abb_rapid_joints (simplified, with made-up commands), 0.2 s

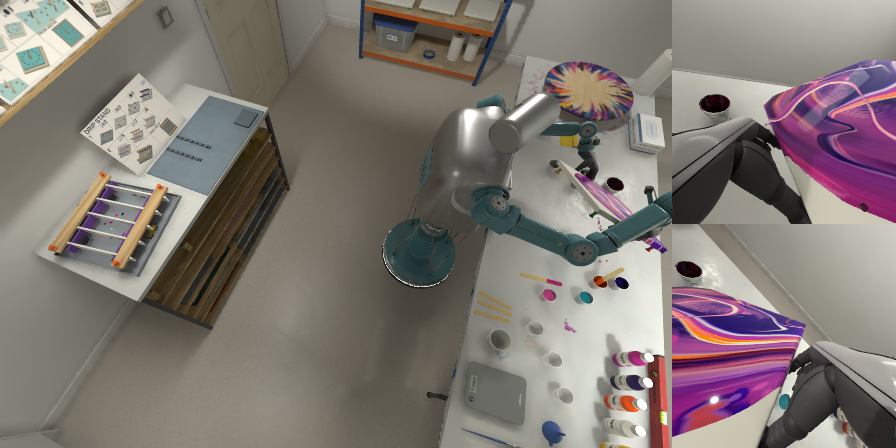R joints 86 18 -47 69 52 -111 40, 582 -167 339, -38 4 -92, 92 -10 -38, 62, tips 16 -7 123, 15 97 126, 6 43 74. L joints 45 28 -19 83 70 -81 40, 551 162 197, -32 -74 -59, -91 7 40, 73, tips 14 18 119, 16 -98 126, 6 -43 74. Torso joints 321. Base. Camera -312 -871 1430, -12 43 -89, 98 22 -3
T_ROB_R: MoveAbsJ [85.9,18.1,-46.8,69.3,51.6,-111.2,40.2], v10, fine, tool0;
T_ROB_R: g_MoveTo 62.0;
T_ROB_R: Set_thumb [15.6,-7.2,122.7];
T_ROB_R: Set_index [15.3,96.6,126.0];
T_ROB_R: Set_middle [5.9,43.1,74.4];
T_ROB_L: MoveAbsJ [44.9,28.1,-19.4,82.6,70.0,-81.3,40.4], v10, fine, tool0;
T_ROB_L: g_MoveTo 73.2;
T_ROB_L: Set_thumb [14.4,17.6,119.1];
T_ROB_L: Set_index [15.7,-97.9,125.8];
T_ROB_L: Set_middle [5.9,-43.3,74.4];
Set_torso [321.4];
Set_base [0.0,0.0,0.0];

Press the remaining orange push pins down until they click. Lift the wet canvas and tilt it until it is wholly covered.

T_ROB_R: MoveAbsJ [86.9,17.1,-48.2,67.8,52.4,-111.2,39.6], v30, fine, tool0;
T_ROB_R: g_MoveTo 61.9;
T_ROB_R: Set_thumb [19.5,-7.7,122.8];
T_ROB_R: Set_index [19.3,95.6,126.0];
T_ROB_R: Set_middle [5.9,43.2,74.4];
T_ROB_L: MoveAbsJ [45.0,27.6,-19.5,82.7,70.4,-81.2,40.1], v30, fine, tool0;
T_ROB_L: g_MoveTo 73.1;
T_ROB_L: Set_thumb [18.2,17.5,119.1];
T_ROB_L: Set_index [19.7,-99.9,125.8];
T_ROB_L: Set_middle [5.9,-43.4,74.4];
Set_base [0.1,0.0,0.0];
